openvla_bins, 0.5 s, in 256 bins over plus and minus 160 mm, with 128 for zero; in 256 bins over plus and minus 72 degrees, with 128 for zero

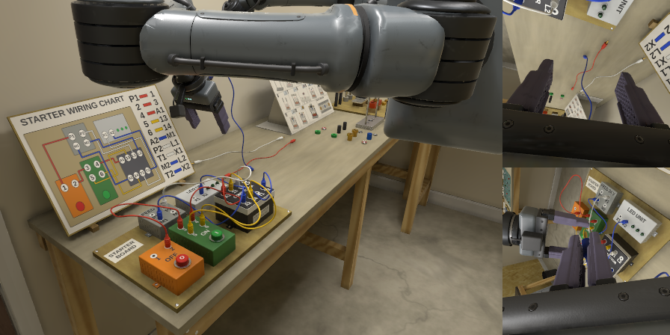R -114 -254 953, -34 88 -34, -13 31 94, 10. L -102 -106 873, 22 59 78, -89 -20 40, 75. Base. Camera 1353, 0 -90 -43

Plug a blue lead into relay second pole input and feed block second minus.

128 77 104 127 129 128 1 124 133 181 127 127 128 205 128 128 128
